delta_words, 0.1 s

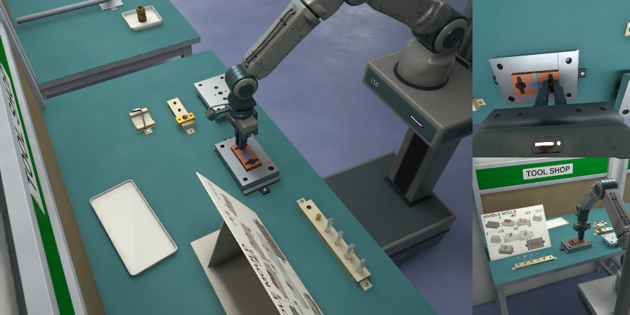R 4 879 834, -1 100 -1, -47 1 88, 10. Base. Camera 943, -1 75 66, 100 1 0

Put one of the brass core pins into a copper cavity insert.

R right 1 down 2 tipaway 0 open 16 B500500500
